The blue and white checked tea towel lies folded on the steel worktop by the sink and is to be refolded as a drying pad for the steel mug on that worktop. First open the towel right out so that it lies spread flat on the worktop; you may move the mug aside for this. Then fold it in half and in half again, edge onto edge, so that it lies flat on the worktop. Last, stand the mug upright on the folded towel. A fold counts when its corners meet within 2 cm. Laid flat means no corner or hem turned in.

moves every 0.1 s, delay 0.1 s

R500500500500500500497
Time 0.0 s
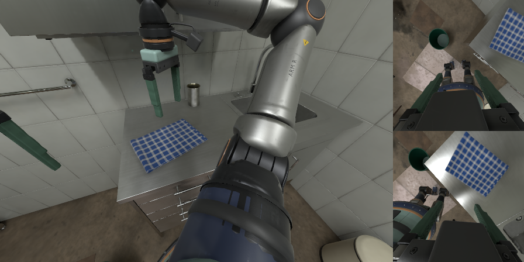C543 R480552332500600500543500590080e550507336 L435551270500600501542499591080e423504202 E436542

R502506503500501500500
R505516508500504500493
R508526515500506500500
R510535520500508500495
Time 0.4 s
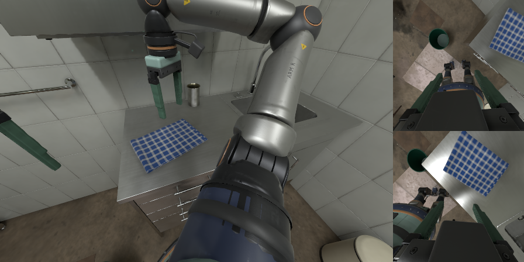C543 R482557334500600500546500589073e552510337 L435551270500600501542499591080e423504202 E436542

R511539522500509500500
R511539522500509500496e512533511
R512539521501509499500e512528506
R513540521501509499500e513519500
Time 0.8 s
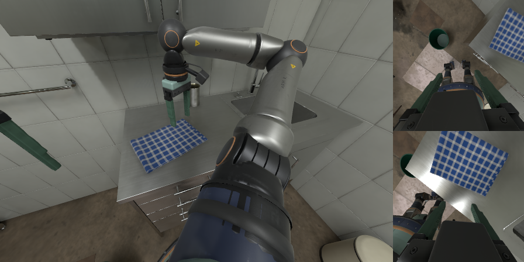C543 R487574344500600500558501581064e557525343 L435551270500600501542499591080e423504201 E436542

R513539522500509500500
R514539522500509500500
R515539522500509500500
R516540522500509500500
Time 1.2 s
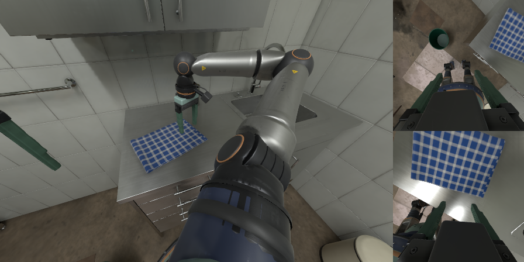C543 R492591354500600500569500573064e562529342 L435551270500600501542499591080e422504202 E436542

R516539522500509500500
R514536521501509499500
R512529517501507499500
R508521512500505500500
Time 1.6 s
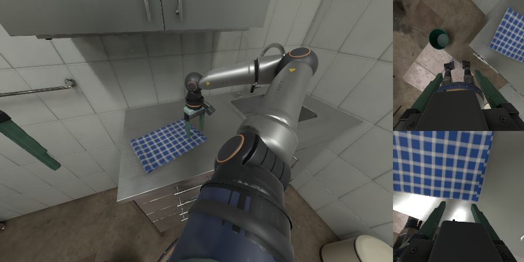C543 R499608363500600500578500563064e564528340 L435551270500600501542499591080e422504201 E436542

R505512507
hold
hold
hold
R500500500
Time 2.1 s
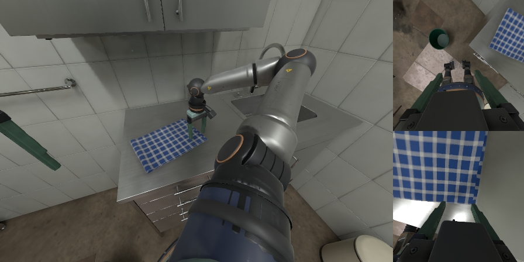C543 R501612366500600500580500560064e563529341 L435551270500600501542499591080e423504202 E436542

R500502500
R500510501
R500517501
R500519502
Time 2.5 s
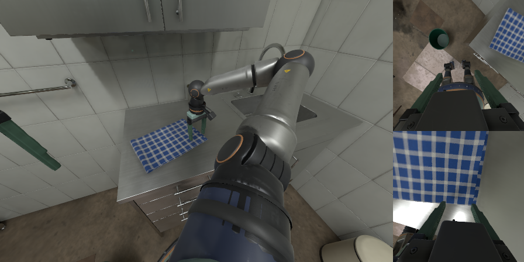C543 R501615366500600500580500560064e563529342 L435551270500600501542499591080e423504202 E436542

R499516501
R500510501
hold
hold
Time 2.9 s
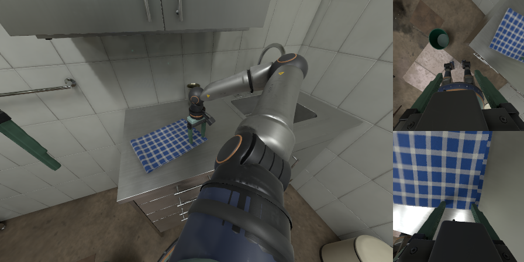C543 R501621367500600500580500560064e561532343 L435551270500600501542499591080e423504201 E436542

hold
R500500500
R500502500
R500503500
R500504500500501500500
R500504500
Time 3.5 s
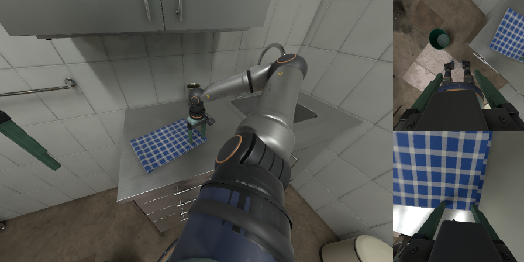C543 R501622367500600500580500560064e561532343 L435551270500600501542499591080e423504202 E436542

R500503500500500500500
R500503500
R500503500
R500504500
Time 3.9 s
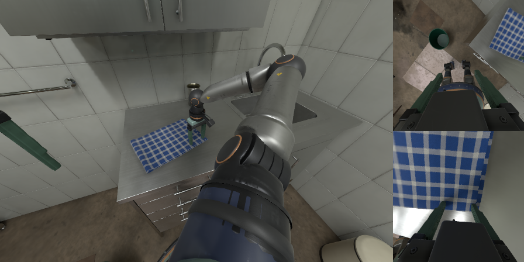C543 R501623367500600500580500560064e561533344 L435551270500600501542499591080e423504202 E436542

R500504500
R500503499
R500500500
hold
hold
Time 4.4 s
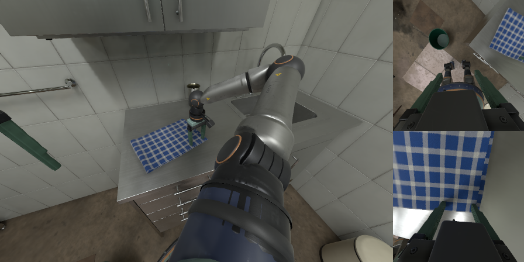C543 R501624367500600500580500560064e561533344 L435551270500600501542499591080e423504202 E436542

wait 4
R500501500
R500502500500500500490
R500502500500500500490
hold
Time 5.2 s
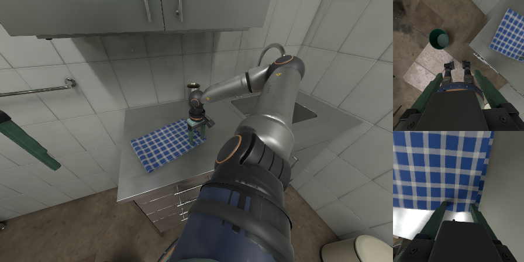C543 R501624367500600500580500560054e561533344 L435551270500600501542499591080e423504202 E436542

hold
R500502499500500500490
R500502499500500500490
hold
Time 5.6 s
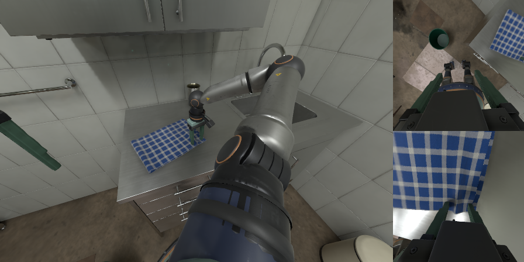C543 R500624367500600500580500560045e561533344 L435551270500600501542499591080e423504202 E436542

hold
R501502500500500500490
R501502500500500500490
R500502500499500500495
hold
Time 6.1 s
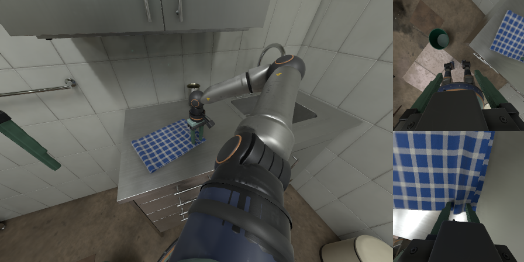C542 R501624367500600501580500560037e561533344 L435551270500600501542499591080e423504202 E436542

R500502500500500500490
R500502500500500500490
hold
hold
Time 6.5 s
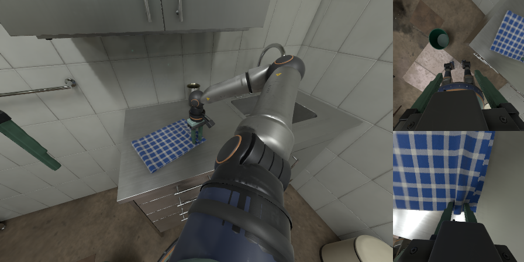C543 R500624367500600500580500560027e561533344 L435551270500600501542499591080e423504202 E436542

R501502500500500500490
R501502500500500500490
R500502500500500500495
hold
R500502500500500500491
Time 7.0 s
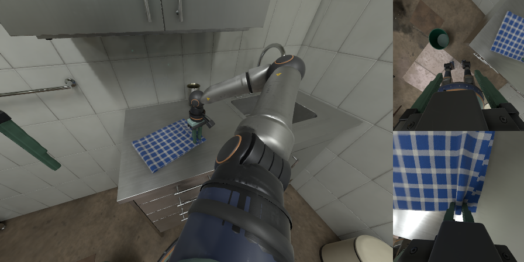C543 R500624367500600500580500560019e561533344 L435551270500600501542499591080e423504202 E436542

hold
hold
hold
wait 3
R500500500500500500510
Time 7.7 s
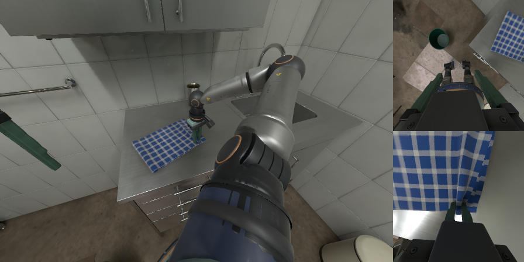C543 R500624367499600500580500560014e561533344 L435551270500600501542499591080e423504202 E436542

R500500500500500500508
hold
hold
R500499500
R501495500
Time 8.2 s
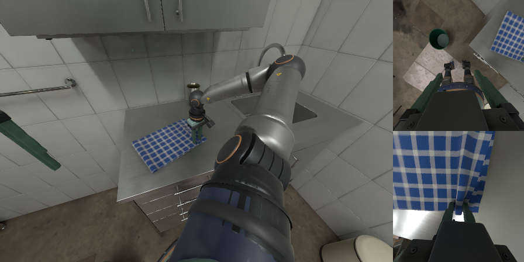C543 R500624367499600501580500560022e561533344 L435551270500600501542499591080e423504202 E436542

R501490500
R500487500
R500489500
R500494501
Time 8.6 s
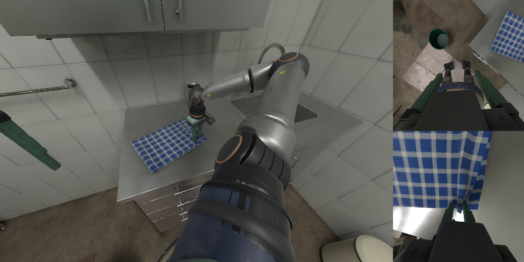C543 R501620367499600501580500560022e562531343 L435551270500600501542499591080e423504202 E436542

hold
hold
R500500500500500499478
hold
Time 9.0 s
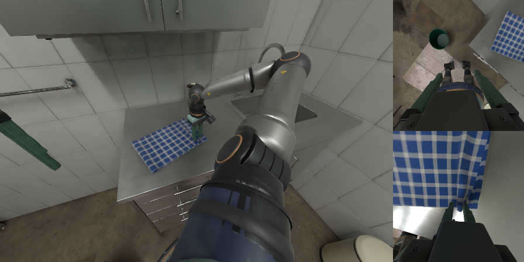C543 R501619367500600500580500560022e562531342 L435551270500600501542499591080e423504202 E436542

hold
hold
hold
hold
